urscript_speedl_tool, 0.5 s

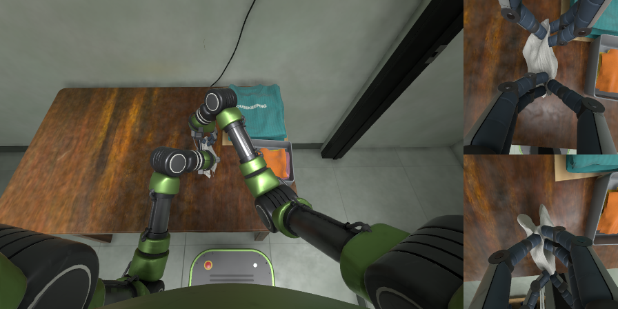R -98 687 454, 2 100 3, 100 -2 0, 0, tips 0 -8 145, 12 8 147, -12 7 147. L -100 684 371, -3 87 49, 100 3 1, 0, tips 0 18 143, 12 3 145, -12 2 144. Base. Head 0 60. Camera 868, 0 87 50, 100 0 0

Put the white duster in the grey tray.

speedl(in_tool([0.003, 0.005, -0.002, 0.00, 0.00, 0.00]), a=5) # right
rq_move(255) # right
set_thumb([0.000, 0.000, 0.000]) # right
set_index([0.000, 0.000, 0.000]) # right
set_middle([0.000, 0.000, 0.000]) # right
speedl(in_tool([0.005, 0.004, -0.001, 0.00, 0.00, 0.00]), a=5) # left
rq_move(255) # left
set_thumb([0.000, 0.000, 0.000]) # left
set_index([0.000, 0.000, 0.000]) # left
set_middle([0.000, 0.000, 0.000]) # left
set_base([0.000, 0.000, 0.000])
set_head([0.00, 0.00])
